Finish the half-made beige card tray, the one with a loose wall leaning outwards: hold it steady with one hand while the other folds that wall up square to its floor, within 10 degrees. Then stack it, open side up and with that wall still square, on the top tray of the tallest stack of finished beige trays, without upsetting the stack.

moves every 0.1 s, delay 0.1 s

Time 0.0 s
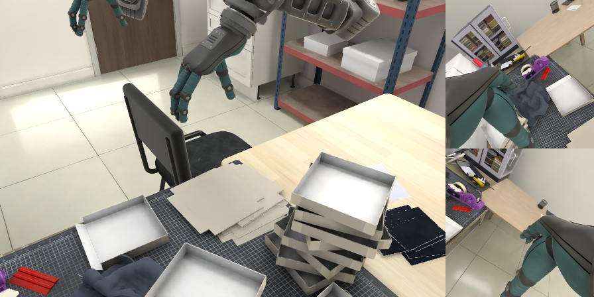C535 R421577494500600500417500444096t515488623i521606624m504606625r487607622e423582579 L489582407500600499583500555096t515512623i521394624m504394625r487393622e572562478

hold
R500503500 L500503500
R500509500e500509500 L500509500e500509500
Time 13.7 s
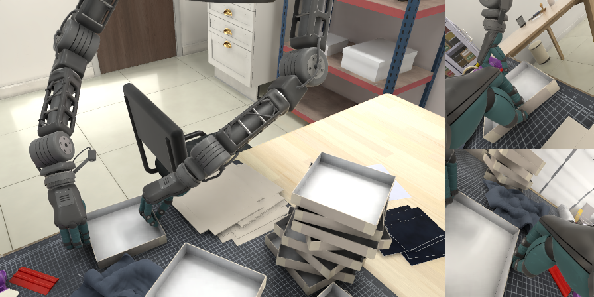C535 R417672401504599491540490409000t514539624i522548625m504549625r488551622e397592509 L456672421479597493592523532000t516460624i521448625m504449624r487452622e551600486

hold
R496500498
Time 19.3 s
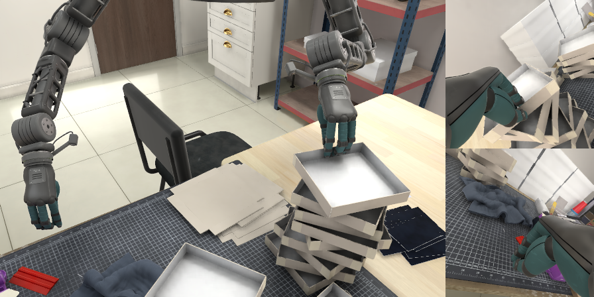C535 R400664408505598482526482405000t514539624i521548625m504549625r488551622e386590522 L555616415502596474492526596000t515460624i521448626m504449623r487452622e598604525

L500505500
L500505500
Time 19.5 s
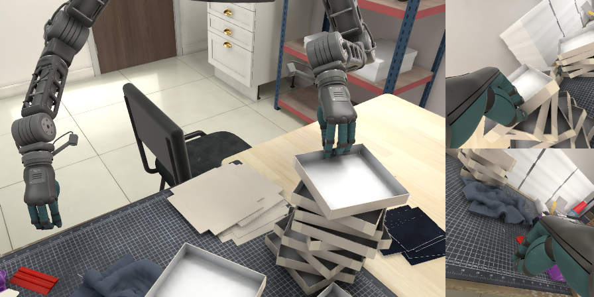C535 R400664408505598482526482405000t514539624i521548625m504549625r488551622e386590522 L555617415502596474492526596000t515460624i521448626m504449623r487452622e598604526

L500505500
L500504500
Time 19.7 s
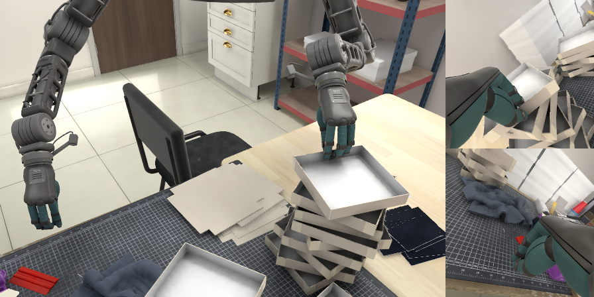C535 R400664408505598482526482405000t514539624i521548625m504549625r488551622e386590522 L555618415502596474492526596000t515460624i521448626m504449623r487452622e598604526

L500500500
Lt499486494m501502499
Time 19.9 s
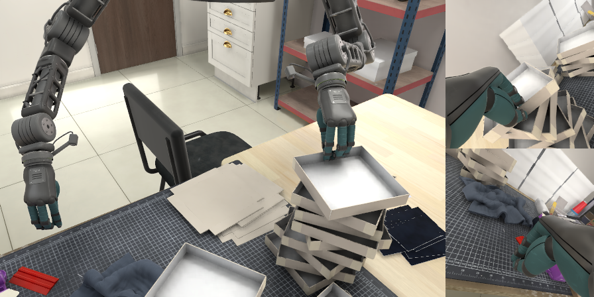C535 R400664407505598482526482405000t514539624i521548625m504549625r488551622e386590522 L555618415502596474492526596000t515460624i521448626m504449623r487452622e598604526

hold
hold
hold
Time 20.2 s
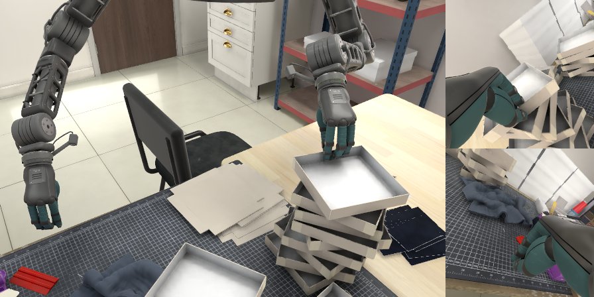C535 R400664408505598482526482405000t514539624i521548625m504549625r488551622e386590522 L555618415502596474492526596000t515460624i521448626m504449623r487452622e598604526

L499500500
Lt500490496i499508497m500501499r500502499
Lt500497499i500502499m500501500r500501500
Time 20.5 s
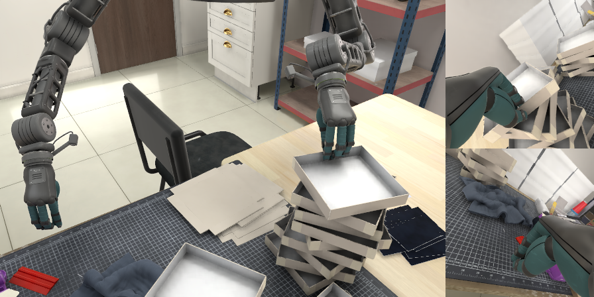C535 R400664408505598482526482405000t514539624i521548625m504549625r488551622e386590522 L555618415502596474492526596000t515460624i521448626m504449623r487452622e598604526

Lt500501500i500499500m500499500r500499500
Lt500503500i500497500m500496500r500496500
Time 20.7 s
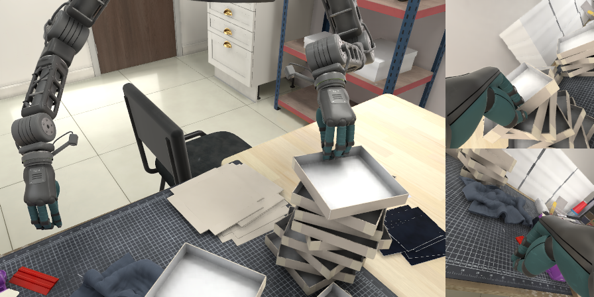C535 R400664408505598482526482405000t514539624i521548625m504549625r488551622e386590522 L555618415502596474492526596000t515461624i521446626m504448624r487452622e597604526

Lt500505500i500494500m500494500r499493500
Lt500510500i500488500m500491501r500488500
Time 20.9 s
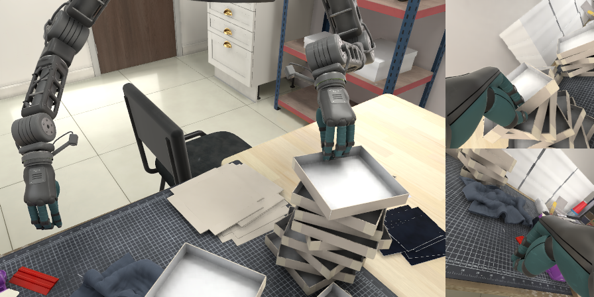C535 R400664408505598482526482405000t514539624i521548625m504549625r488551622e386590522 L555618415502596474492526596003t515463624i521444626m504445623r487448622e597604526

Lt500507501i500491500m500492502r501491499
Li500496500r501491500
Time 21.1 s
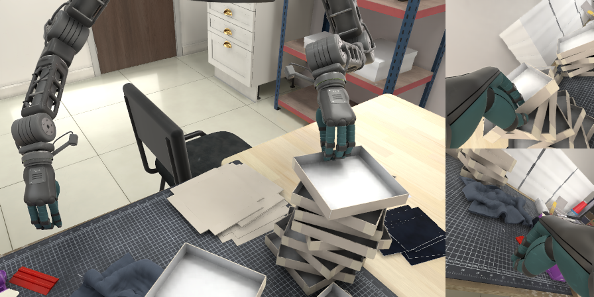C535 R400664408505598482526482405000t514539624i521548625m504549625r488551622e386590522 L555618415502596474492526596016t515469624i521437626m504440624r487441621e597604526

hold
hold
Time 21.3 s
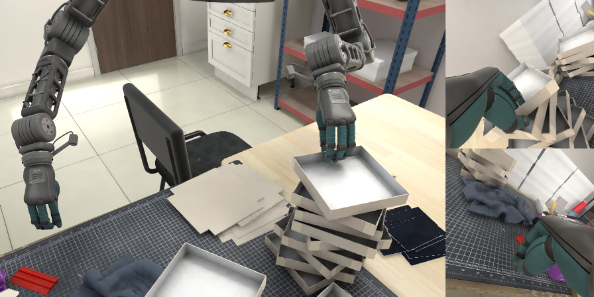C535 R400664408505598482526482405000t514539624i521548625m504549625r488551622e386590522 L555618415502596474492526596018t515470625i521436626m504438625r488437621e597604526

Lt500499500r500499500
hold
Lm500499500
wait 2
L500495500
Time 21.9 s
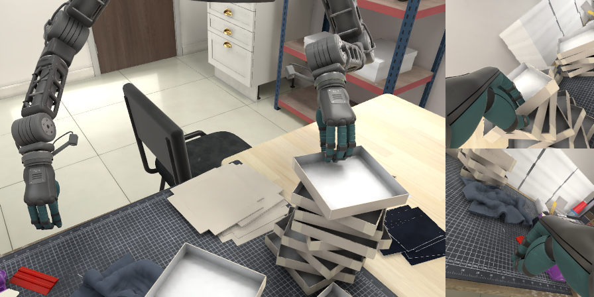C535 R400664408505598482526482405000t514539624i521548625m504549625r488551622e386590522 L555618415502596474492526596017t515469625i521437626m504437625r488436621e597604526

L500489501
L500481502
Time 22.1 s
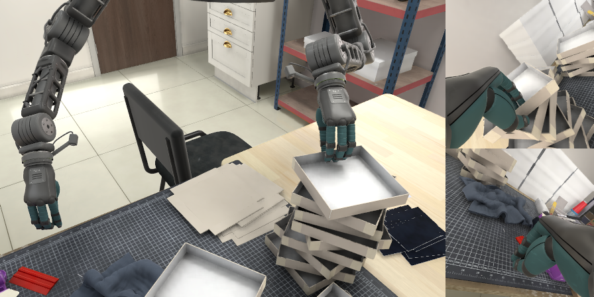C535 R400664408505598482526482405000t514539624i521548625m504549625r488551622e386590522 L554617415502596474492526596017t515469625i521437626m504437625r488436621e598604525

L500474504
L500470510
